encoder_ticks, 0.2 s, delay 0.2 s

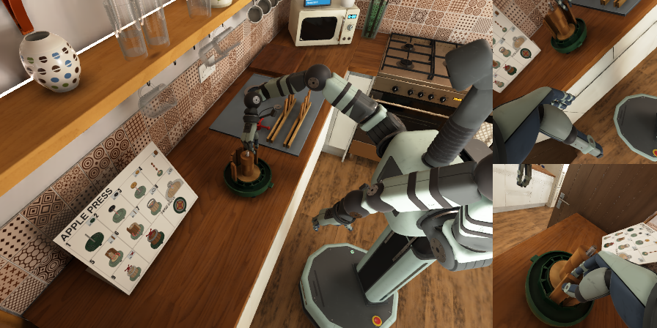R joints 125 32 -16 66 -64 -51 -32, 513 -324 134, -25 19 -95, 56 83 2, 2, tips 13 28 104, 13 48 106, 6 38 53, -9 36 47. L joints 168 4 29 139 1 -17 0, 304 54 161, -40 5 -92, -80 47 37, 81, tips 13 10 103, 18 -89 104, 3 -89 105, -11 -90 102. Torso joints 783. Base. Camera 609 457 941, -5 -66 -75, -100 9 -1
3469,2414,1866,2804,1318,1464,1682,2,13,28,104,13,48,106,6,38,53,-9,36,47,3961,2088,2377,3635,2057,1859,2052,81,13,10,103,18,-89,104,3,-89,105,-11,-90,102,783,0,0,2048

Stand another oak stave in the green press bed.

3475,2414,1863,2808,1317,1462,1683,6,13,24,104,13,52,105,6,38,53,-9,36,47,3961,2088,2377,3635,2057,1860,2052,81,13,10,103,18,-89,104,3,-89,105,-11,-90,102,783,0,0,2048
